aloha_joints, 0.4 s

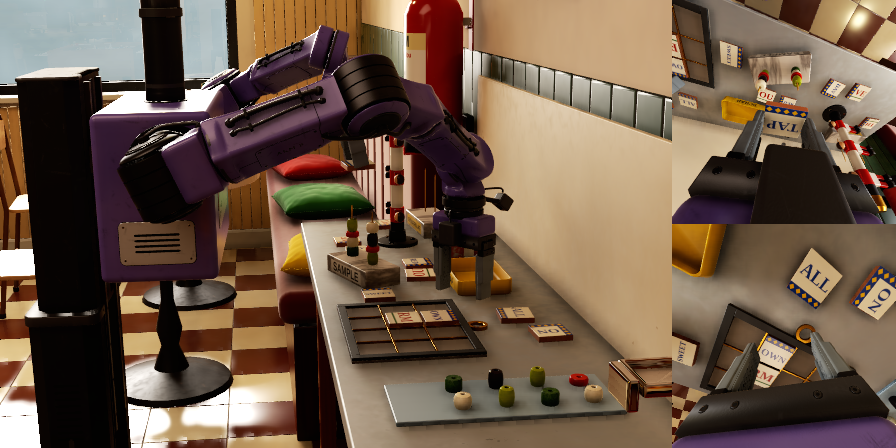R joints 114 5 54 81 101 76 -3, 516 4 821, -1 0 -100, 67 -74 0, 72. L joints 131 84 77 137 -35 -126 -73, 365 297 994, 22 7 -97, -17 98 3, 54. Torso joints 647. Base. Camera 230 -1532 1296, 5 97 -23, 100 -6 -2
[2.292, 1.474, 1.338, 2.400, -0.607, -2.205, -1.270, 0.58, 1.983, 0.092, 0.938, 1.411, 1.763, 1.320, -0.052, 0.77, 0.647, 0.000, 0.000, 0.000]

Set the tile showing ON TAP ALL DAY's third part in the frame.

[2.230, 0.957, 1.349, 2.399, -0.734, -1.874, -1.037, 0.52, 1.907, 0.035, 0.945, 1.202, 1.757, 1.383, -0.484, 0.77, 0.647, 0.000, 0.000, 0.000]
